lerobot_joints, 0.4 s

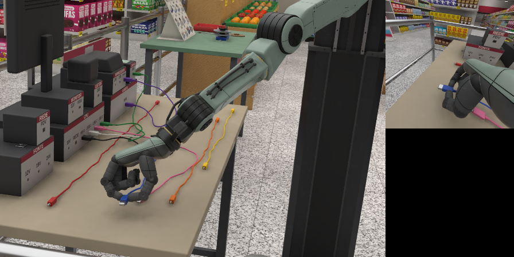R joints 35 63 2 -39 -27 94, 758 -510 31, 47 -1 -88, 0 -100 1, 2, tips 23 40 128, 25 69 131, 8 54 75, -14 52 67. Torso joints 654. Base. Camera 1935 -171 574, -95 -16 -28, -18 98 7
{"j1.pos": 34.7, "j2.pos": 63.1, "j3.pos": 2.2, "j4.pos": -39.1, "j5.pos": -27.4, "j6.pos": 93.7, "grip.pos": 2, "thumb_x.pos": 23.3, "thumb_y.pos": 40.2, "thumb_z.pos": 128.2, "index_x.pos": 24.7, "index_y.pos": 69.1, "index_z.pos": 130.9, "middle_x.pos": 7.9, "middle_y.pos": 54.4, "middle_z.pos": 75.3, "ring_x.pos": -13.6, "ring_y.pos": 51.6, "ring_z.pos": 67.0, "t1.pos": 653.8, "forward.pos": 0.0, "left.pos": 0.0, "turn_left.pos": 0.0}

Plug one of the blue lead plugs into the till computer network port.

{"j1.pos": 34.8, "j2.pos": 63.2, "j3.pos": 2.1, "j4.pos": -39.0, "j5.pos": -27.2, "j6.pos": 93.7, "grip.pos": 0, "thumb_x.pos": 24.8, "thumb_y.pos": 49.3, "thumb_z.pos": 124.2, "index_x.pos": 26.3, "index_y.pos": 60.1, "index_z.pos": 126.0, "middle_x.pos": 8.0, "middle_y.pos": 54.3, "middle_z.pos": 75.4, "ring_x.pos": -13.6, "ring_y.pos": 51.6, "ring_z.pos": 67.1, "t1.pos": 653.8, "forward.pos": 22.4, "left.pos": 0.0, "turn_left.pos": 0.1}
